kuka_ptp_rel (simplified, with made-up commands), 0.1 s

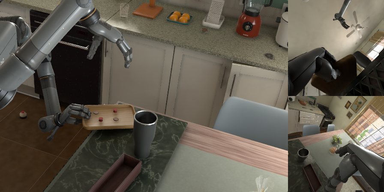R joints 99 78 -48 85 -92 100 -150, 532 -221 1518, 0 0 -100, 100 0 0, 96, tips 17 -13 122, 29 106 124, 6 107 125, -18 107 121. L joints 13 46 -79 82 -109 -95 140, 415 132 1002, 99 -10 -2, -1 11 -99, 3, tips 17 -35 123, 24 -55 125, 6 -53 123, -13 -50 121. Torso joints 820. Camera 640 -1405 2175, 1 83 -55, 99 5 9

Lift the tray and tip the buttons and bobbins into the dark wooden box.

R: PTP_REL {A1 -0.01, A2 -0.02, A3 -0.01, A4 -0.06, A5 -0.02, A6 -0.02, A7 -0.04}
L: PTP_REL {A1 1.07, A2 2.61, A3 -0.75, A4 4.79, A5 1.21, A6 0.62, A7 -2.32}
L: GRIP(0.0)
L: SET_middle({middle_x 0.0, middle_y -1.3, middle_z 1.4})
